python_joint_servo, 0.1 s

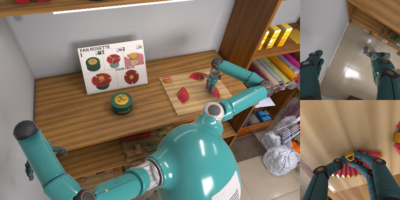R joints 125 138 -100 120 96 -88 49, 295 -550 35, -1 -8 -100, 74 -67 5, 6, tips 0 -14 145, 12 15 147, -12 2 144. L joints 61 135 -26 93 -50 99 -88, 362 503 237, 0 0 -100, 0 -100 0, 126, tips 0 75 145, 12 -74 147, -12 -74 147. Torso joints 357. Base. Camera -184 494 1089, 47 -47 -74, -67 -74 5
right.servo_j([2.182, 2.407, -1.738, 2.086, 1.670, -1.537, 0.863])
right.gripper.move(0.006)
right.move_thumb(0.000, -0.014, 0.145)
right.move_index(0.012, 0.015, 0.147)
right.move_middle(-0.012, 0.002, 0.144)
left.servo_j([1.068, 2.365, -0.445, 1.631, -0.880, 1.725, -1.540])
left.gripper.move(0.126)
left.move_thumb(0.000, 0.075, 0.145)
left.move_index(0.012, -0.074, 0.147)
left.move_middle(-0.012, -0.074, 0.147)
torso.move(0.357)
base.move(0.000, 0.000, 0.000)

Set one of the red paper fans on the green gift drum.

right.servo_j([2.185, 2.390, -1.649, 2.085, 1.716, -1.615, 0.898])
right.gripper.move(0.000)
right.move_thumb(0.000, -0.013, 0.144)
right.move_index(0.012, 0.010, 0.146)
right.move_middle(-0.012, 0.005, 0.146)
